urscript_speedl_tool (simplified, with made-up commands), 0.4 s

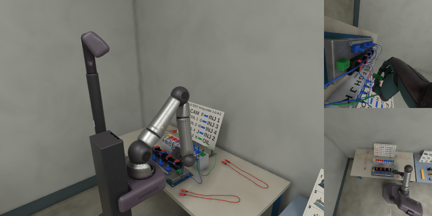R 95 727 1143, 39 48 78, -87 -6 48, 2, tips 19 34 106, 19 57 107, 7 45 63, -10 43 56, -22 42 51. Base. Camera 903, -1 32 95, 100 4 0

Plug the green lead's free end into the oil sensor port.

speedl(in_tool([0.043, 0.015, 0.028, 0.14, -0.13, -0.04]), a=5)
rq_move(255)
set_thumb([0.000, 0.000, 0.000])
set_index([0.000, 0.000, 0.000])
set_middle([0.000, 0.000, 0.000])
set_ring([0.000, 0.000, 0.000])
set_little([0.000, 0.000, 0.000])
set_base([0.000, 0.000, 0.000])
